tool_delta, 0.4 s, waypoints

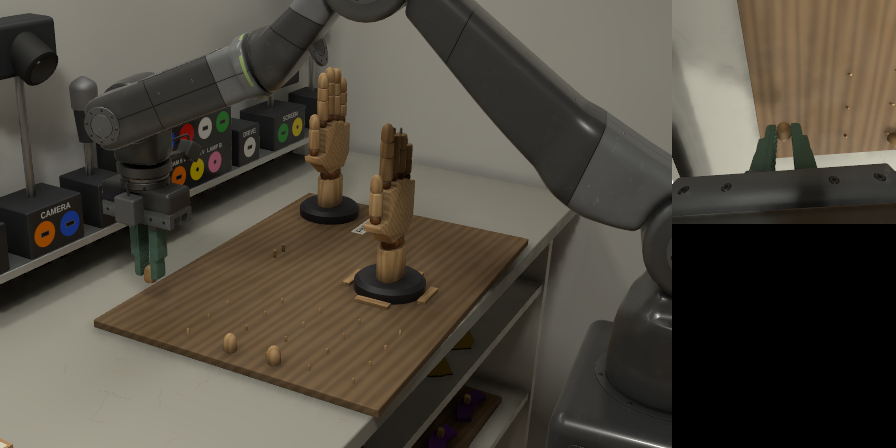R -237 516 1103, 0 100 0, 88 0 -47, 16. Base. Camera 585, 1 38 93, 100 -3 0

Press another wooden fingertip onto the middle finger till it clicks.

R568585408500500500484 B500500500
